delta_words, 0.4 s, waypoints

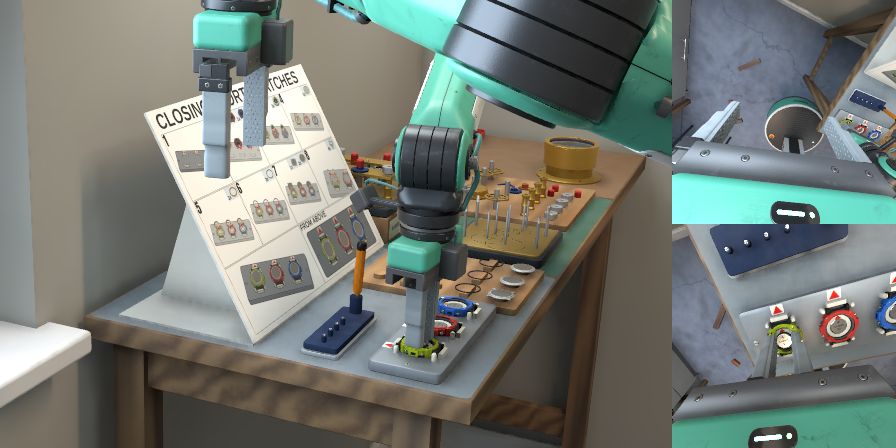R 118 507 1193, 0 100 0, 47 0 88, 19. L -78 236 956, 0 100 0, 19 0 98, 110. Base. Camera 545, 1 30 95, 100 -4 0

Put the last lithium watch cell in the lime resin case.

R down 1 open 8 L right 0 tipaway 0 B500500500
